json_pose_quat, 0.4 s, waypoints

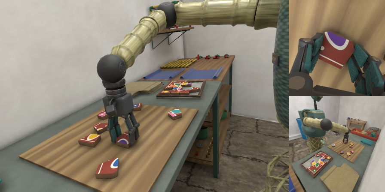R 634 130 37, 0 0 -100, 100 -4 0, 59. Base. Camera 328 579 344, 41 -86 -31, -91 -38 -13
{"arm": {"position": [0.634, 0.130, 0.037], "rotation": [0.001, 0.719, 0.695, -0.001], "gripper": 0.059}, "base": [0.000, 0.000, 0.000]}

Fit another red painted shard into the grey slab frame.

{"arm": {"position": [0.632, 0.121, 0.064], "rotation": [0.001, 0.725, 0.688, -0.001], "gripper": 0.048}}
